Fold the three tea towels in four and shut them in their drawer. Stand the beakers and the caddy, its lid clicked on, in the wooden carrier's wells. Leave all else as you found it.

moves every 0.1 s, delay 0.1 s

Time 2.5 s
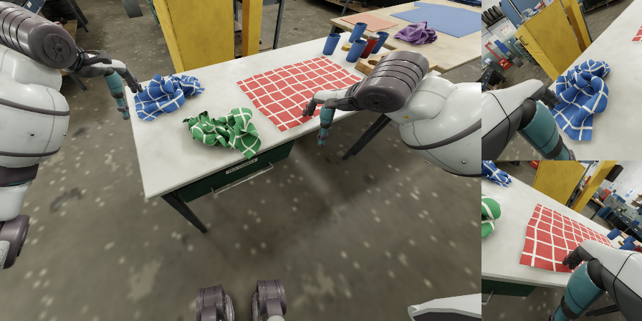C556 R562601353499600500491500600119t521486652i530630654m506630655e657574262 L405588371500600500509500400119t521513652i530370654m506370654e360596262

hold
R500498500 L500498500
R500494500e501491500 L500493500e501495500
R500487500e501484499 L500487500e502490500
R500481500e501477499 L500481500e503484499
R500477499e501475499 L500477499e503480500
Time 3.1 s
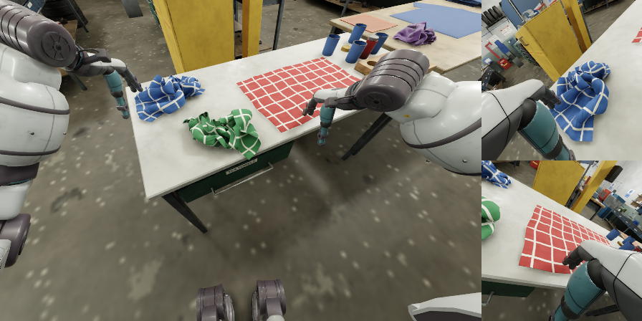C556 R562600353500600500491500600119t521486652i530630654m506630655e658573263 L405587372500600500509500400119t521513652i530370654m506370654e361597263

R500473500e501473500 L500472500e502477501
R500470501501500500500e500474501 L500470500501500500500e502476502
R500473501e500475500 L500473501e502477501
R500477500e500476499 L500477500e502478500
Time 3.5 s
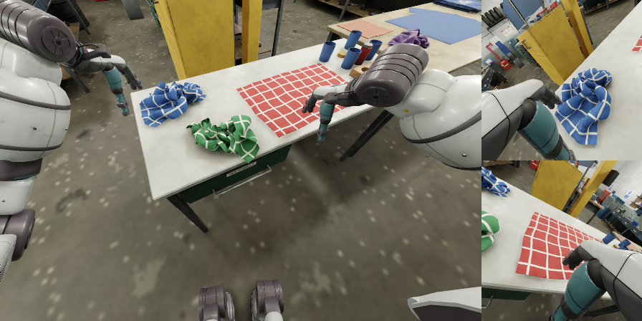C556 R561598356499600500490500600119t521486652i530630654m506630655e658571265 L405585374500600501509501400119t521513652i530370654m506370654e361597266

R500479500e500477499 L500479500e502478500
R500477500e500477499 L500478500e502478500
R500476500e500476499 L500476501e502477501
R500476500e500476499 L500475500e502477501
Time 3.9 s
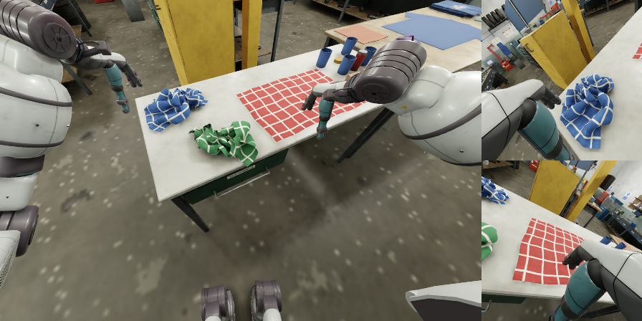C556 R561598358500600501490499600119t521486652i530630654m506630655e657571267 L405585376500600501509501400119t521513652i530370654m506370654e362597268

R500478500e500477499 L500477500e502478499
R500478500e500477498 L500478500e502478498
R500476500e500475498 L500477500e502476499
R500476500e500475498 L500476500e501475498
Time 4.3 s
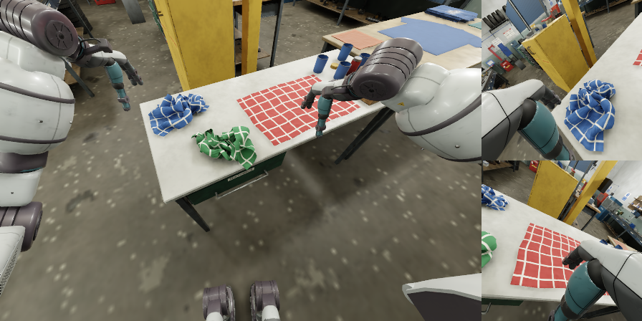C556 R561598360500600501490499600119t521486652i530630654m506630655e657571270 L405585379500600501509501400119t521513652i530370654m506370654e363597270

R500477500e500475498 L500476500e502475498
R500477500e500474498 L500477500e502476498
R500478500e500475497 L500479500e502477497
R500480500e499476497 L500480500e503477496
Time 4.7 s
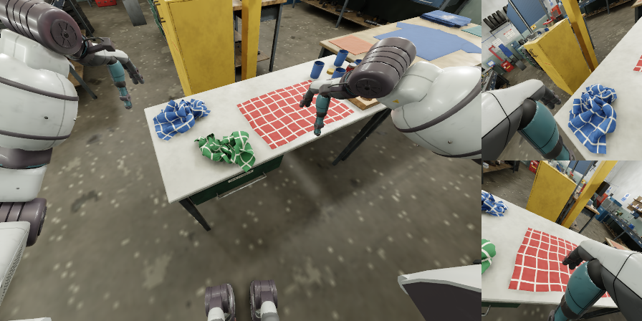C556 R561599364500600501490499600119t521486652i530630654m506630655e656571272 L404585382500600501509501400119t521513652i530370654m506370654e363598273

R500482500e499476496 L500482499e503477494
R500485500e499475495 L500487499e504479492
R500493499499500500500e499482496 L500494500499500500500e504486494
R500500499 L500500500
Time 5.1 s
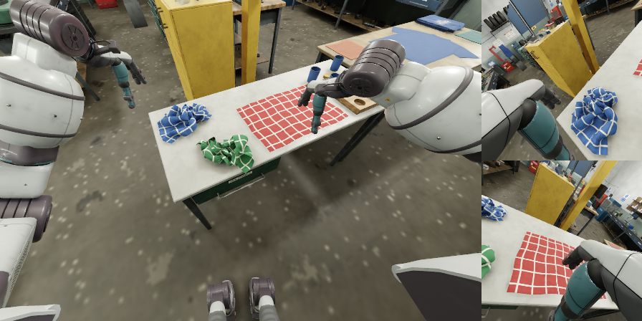C556 R560602368500600501490499600119t521486652i530630654m506630655e656572275 L404589387500600501509501400119t521513652i530370654m506370654e364599275

R500503500 L500504500
hold
L500496501
hold
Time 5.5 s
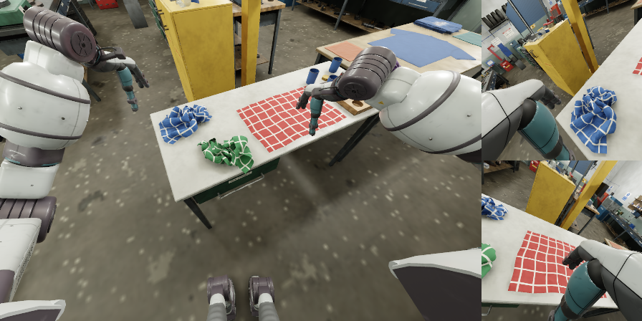C556 R560605369500600499490501600119t521486652i530630654m506630655e655573276 L404592388500600500509500400119t521513652i530370654m506370654e364601275

hold
B500499500
B500497501
B501495502
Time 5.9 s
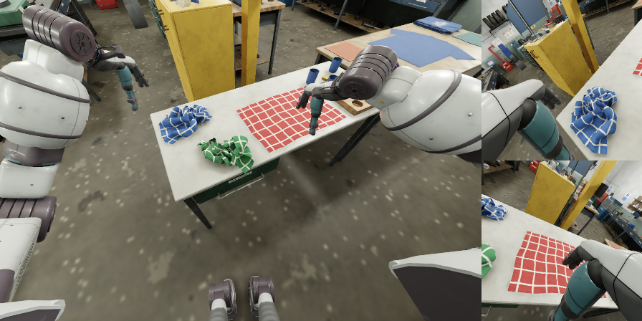C556 R560605369500600500490500600119t521486652i530630654m506630655e656573276 L404592388500600500509500400119t521513652i530370654m506370654e365601276

B501492503
B502490503
B502487504
B502485505
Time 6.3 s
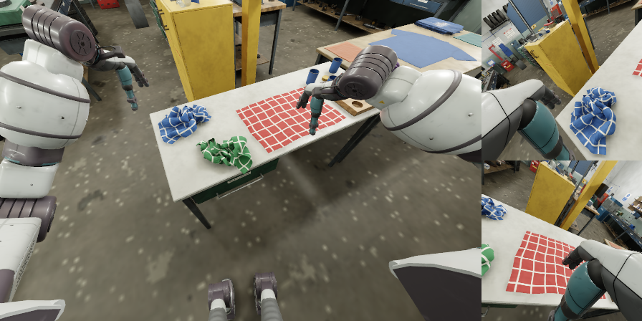C556 R560605369500600500490500600119t521486652i530630654m506630655e656573276 L404592388501600500509500400119t521513652i530370654m506370654e365601276

B502483506
B502481506
B503479507
B503476508
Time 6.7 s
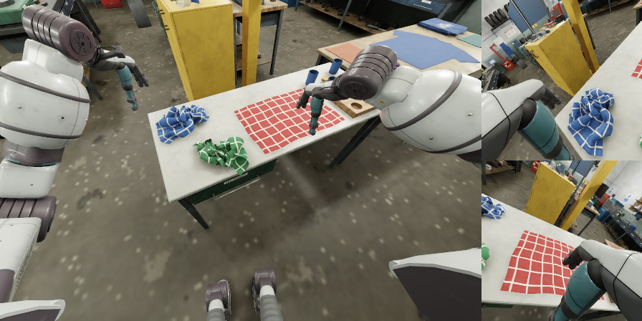C556 R560605369500600500490500600119t521486652i530630654m506630655e656573276 L404592388501600500509500400119t521513652i530370654m506370654e365601276

B504474509
B504472509
B504471510
B504469510
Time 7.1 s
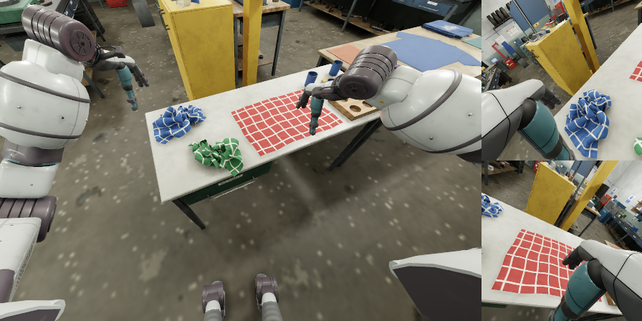C556 R560605369500600500490500600119t521486652i530630654m506630655e656573276 L404592388501600500509500400119t521513652i530370654m506370654e365601275

B505468511
B505466511
B505464512
B505463512
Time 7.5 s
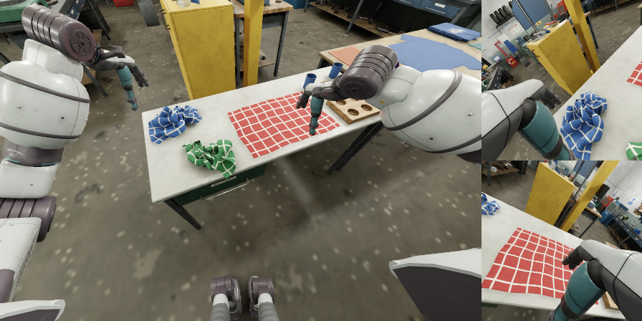C556 R560605369500600500490500600119t521486652i530630654m506630655e656573276 L404592388501600500509500400119t521513652i530370654m506370654e365601276

B506462513
B506461513
B506460514
B506459514
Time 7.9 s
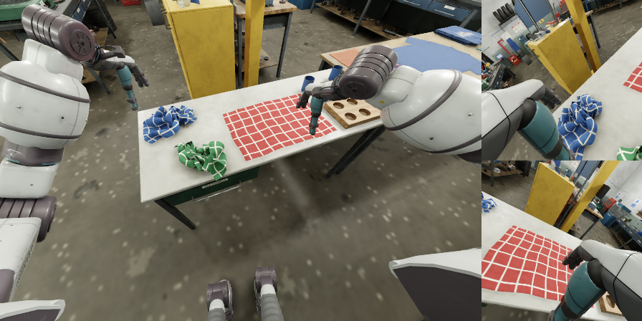C556 R560605369500600500490500600119t521486652i530630654m506630655e656573276 L404592388500600500509500400119t521513652i530370654m506370654e364601276

B506458514
B506458514
B506457514
B506457514
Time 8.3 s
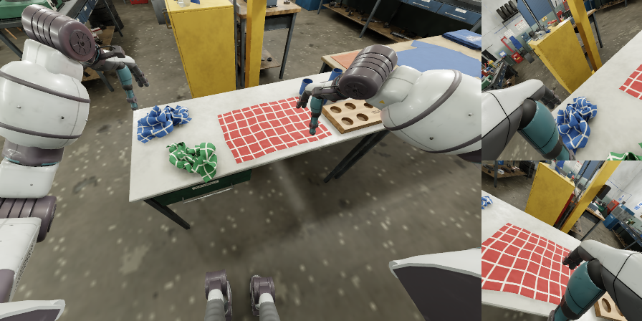C556 R560605369500600500490500600119t521486652i530630654m506630655e655572276 L404592388500600500509500400119t521513652i530370654m506370654e364601276

B506457514
B506457515
B506457515
B506457514
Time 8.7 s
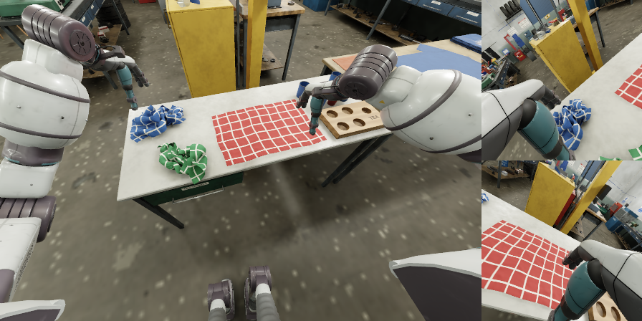C556 R560605369500600500490500600119t521486652i530630654m506630655e655572276 L404592388500600500509500400119t521513652i530370654m506370654e364601276

B506457514
B506458514
B506459514
B506459513
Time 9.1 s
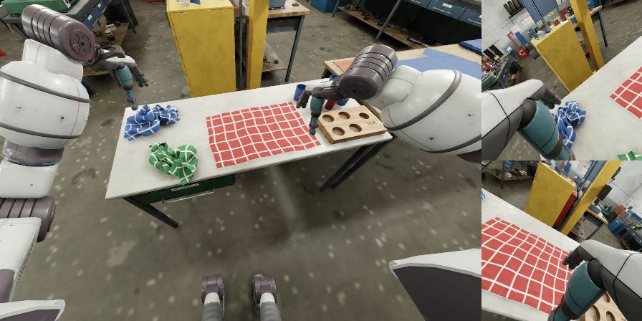C556 R560605369500600500490500600119t521486652i530630654m506630655e655572276 L404592388500600500509500400119t521513652i530370654m506370654e364601276

B506460513
B506461513
B505463513
B505464512
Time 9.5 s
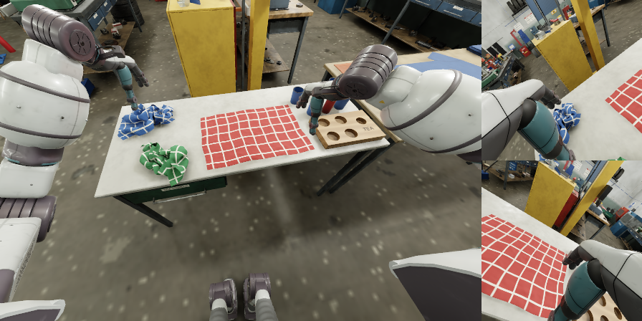C556 R560605369500600500490500600119t521486652i530630654m506630655e655572276 L404592388500600500509500400119t521513652i530370654m506370654e364601276

B505465512
B505466511
B505468511
B504470510
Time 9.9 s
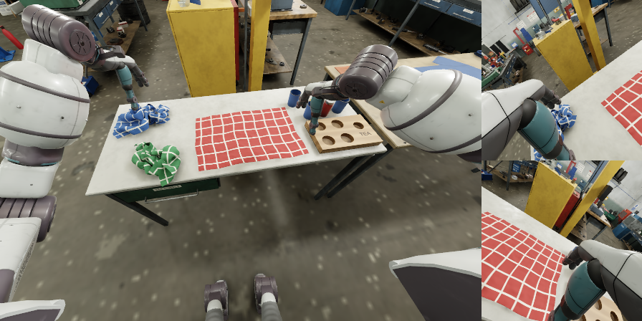C556 R560605369500600500490500600119t521486652i530630654m506630655e655572276 L404592388500600500509500400119t521513652i530370654m506370654e364601276

B504472510
B504473509
B503475508
B503477507
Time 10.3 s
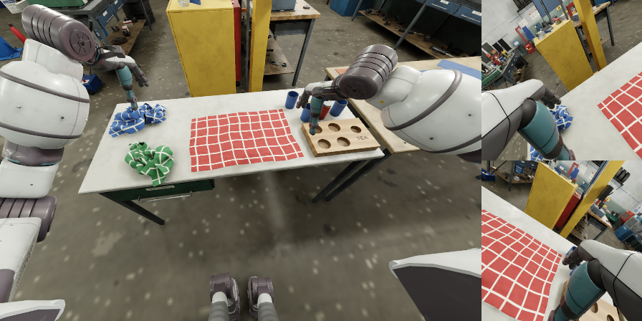C556 R560605369500600500490500600119t521486652i530630654m506630655e655572276 L404592388500600500509500400119t521513652i530370654m506370654e364601276

B503480507
B503482506
B502484505
B502486504
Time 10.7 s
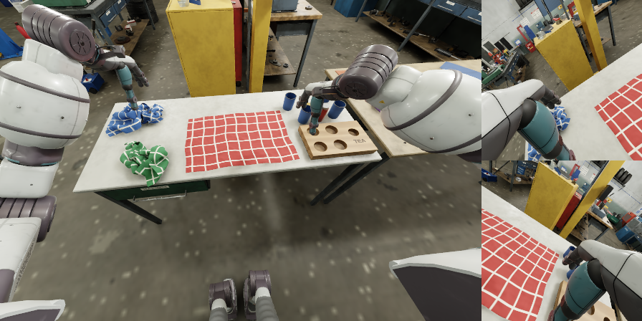C556 R560605369499600500490500600119t521486652i530630654m506630655e655572276 L404592388500600500509500400119t521513652i530370654m506370654e364601276

B501489504
B501491503
B501493502
B501496502
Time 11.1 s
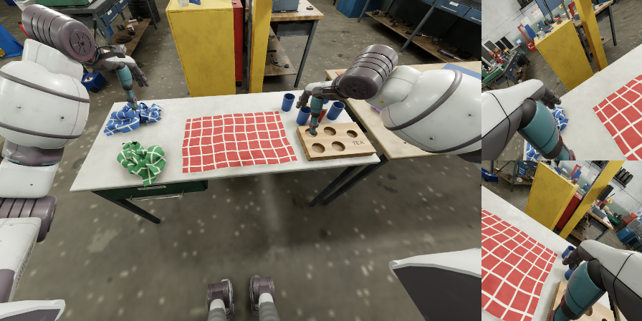C556 R560605369499600500490500600119t521486652i530630654m506630655e655572276 L404592388500600500509500400119t521513652i530370654m506370654e364601275

hold
hold
hold
hold
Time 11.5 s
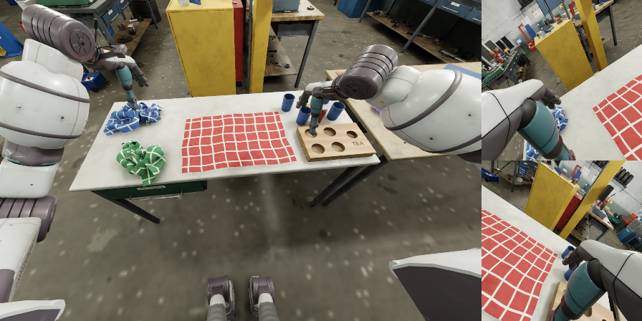C556 R560605369500600500490500600119t521486652i530630654m506630655e655572276 L404592388500600500509500400119t521513652i530370654m506370654e364601275

hold
hold
R497500508t500503501i500497501m500497500 L503502504t500497501i500503501m500503500
R493500516t500506501i500494501m500493500 L507505508t500494501i500506501m500507500
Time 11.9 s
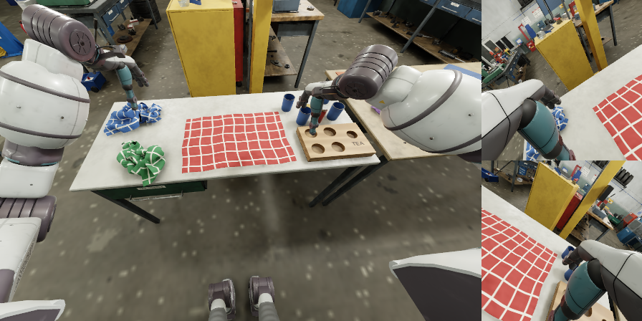C556 R560605369500600500490500600119t521486652i530630654m506630655e655572276 L404592388500600500509500400119t521513652i530370654m506370654e364601276

R490502527t500509501i500491501m500490500 L511510514t500491501i500509501m500510500
R488503535t500511501i500490500m500489500 L514513518t500489500i500510500m500511500
R487504539t500511500i500490500m500489500 L516515520t500489500i500510500m500511500
R487504539t500511500i500490500m500489500 L516516520t500489500i500510500m500511500
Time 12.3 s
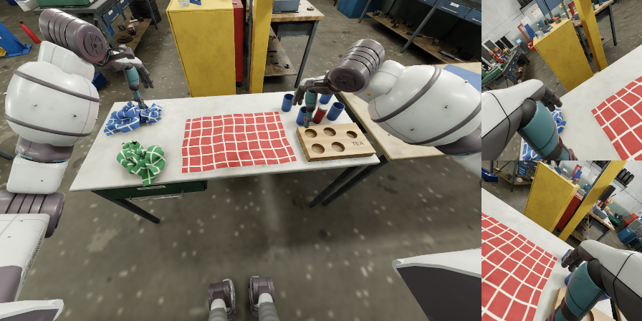C556 R557605379499600499490501600104t522496653i530620655m506620654e649577284 L408595393500600500509500400104t522504653i530380655m506380654e368602279

R487506538t500510500i500489500m500489500 L516517519500499500500t500489500i500511500m500511500
R488508538t500510500i500489500m500489500 L515518518t500489500i500511500m500511500
R489509539t500511500i500489500m500489500 L516520518t500489500i500511500m500511500
R490512538t500510500i500490500m500489500 L515523519t500489500i500510500m500511500
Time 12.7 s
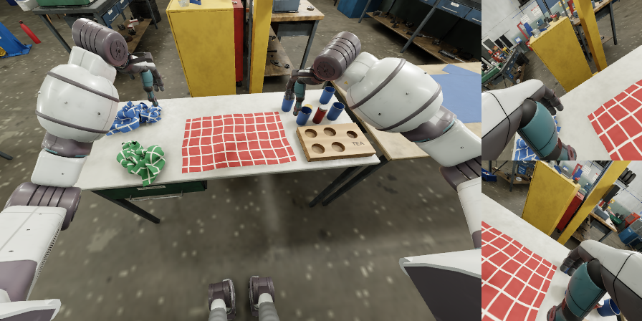C556 R551608395500600499490501600078t522508653i530606655m506607654e639582295 L414602401500600499509499400077t522491653i530394655m506393654e374604285

R490514538t500509500i500490500m500494500 L515525519t500490500i500510500m500506500
R491516537t500508500i500495500m500495500 L515527518t500498500i500505500m500505500
R493518536501499500500t500502500i500496500m500496500 L515530517501499501500t500498500i500504500m500504500
R494520534t500502500 L515532516t500502500i500501500m499500500
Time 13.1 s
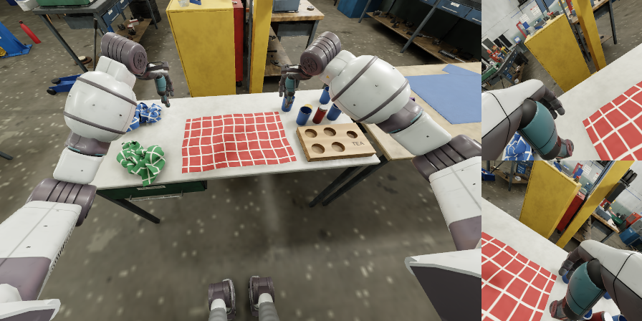C556 R547613410500600499490501600055t522520653i530595655m506597655e629585304 L420611408500600499510499400055t522480653i530405655m506403655e381607288

R496524531i500497500m500499500e480511511 L513534515t500495499i500505499m500501499
R498527528502500500500t500507499i500495499m500498499 L512536514t500499500i500501500m500501500
R500532524t500500499i500500499m500499500 L509536512m500501500
R502535520t500501500i500502500 L509534510t500494500i500503500m500502500
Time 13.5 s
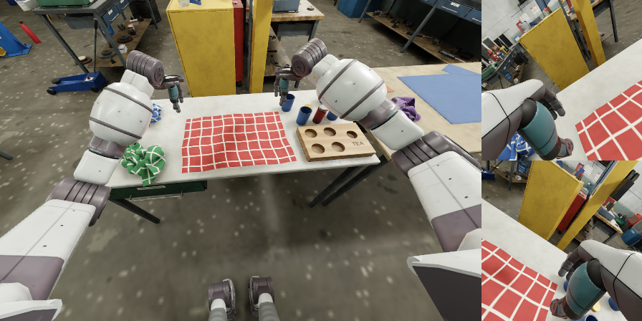C556 R545622423499600499489501599050t522523653i530591655m506594654e621588310 L426625415500600499511499401050t522478653i530409654m506405654e387611289

R504538516t500498500 L506533508t500499500i500499500m500501500
R505538514 L507533506
R506536511 L505529505
R506532508 L503525504
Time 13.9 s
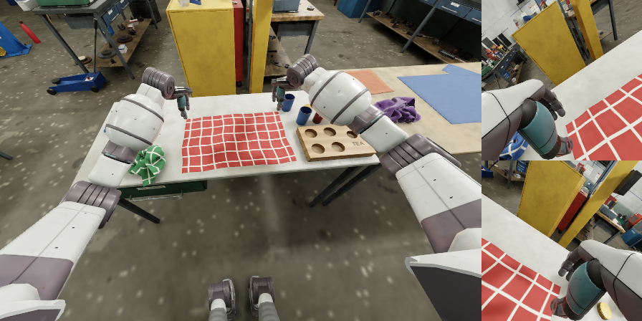C556 R546637430500600499489501599050t521523653i530593655m506593654e616592311 L429639418500600500510500401048t522476653i530408655m506407654e392615289

R504524505e494510497 L502519502
R503517502e496508497 L501514501
R502508501e498505498 L500506500
hold
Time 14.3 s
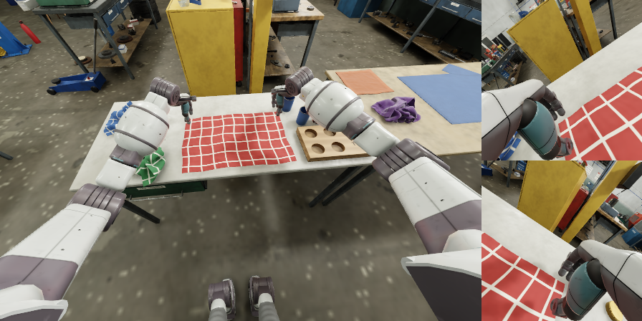C556 R548647433499600500489500599050t521523653i530593655m506593654e614596310 L430648420500600500510500401050t521477653i530407655m506407654e394617288

hold
hold
R500502500 L500502500
R500505500 L500504500
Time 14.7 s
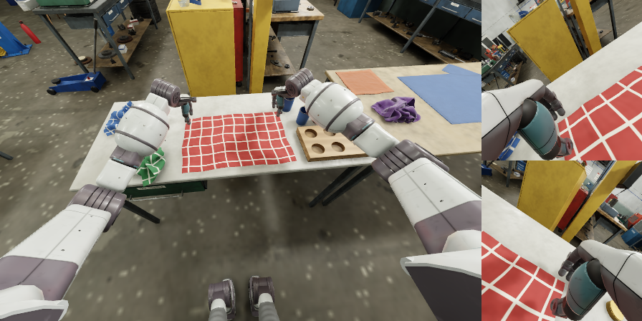C556 R548648433499600500489500599050t521523653i530593655m506593654e614596310 L430648419500600500510500401050t521477653i530407655m506407654e394618287

R500507500 L501507500
R500508500501500500500 L500508500501500500500
R500509500 L500510499e497502496
R500510499501500500500 L500510499501500500500
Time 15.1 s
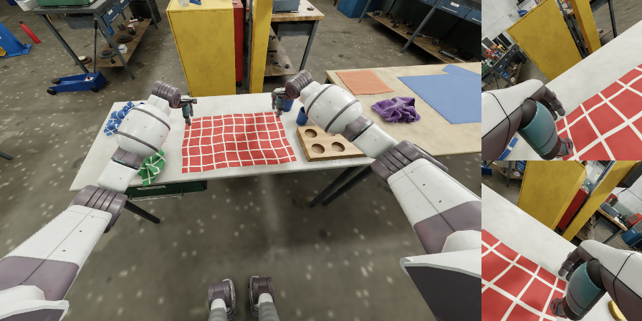C556 R548650433500600501489499599050t521523653i530593655m506593654e614597309 L430650419500600501510501401050t521477653i530407655m506407654e394618287

R499509499501500500500 L500509499501500500500
R499508500 L500508500501500500500
R500506500501500500500 L500506500501500500500
L501504500
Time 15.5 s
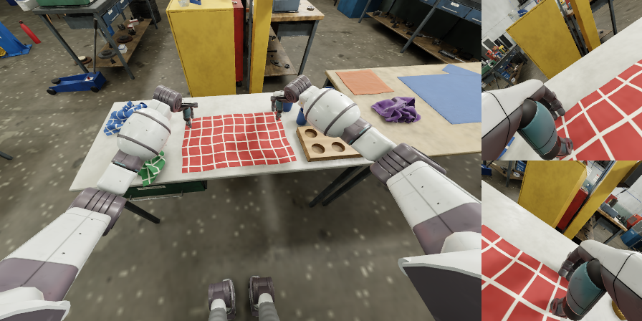C556 R548654433500600502489498599050t521523653i530593655m506593654e614599308 L430654419499600502511502401050t521477653i530407655m506407654e394619285

R501502500
hold
hold
hold
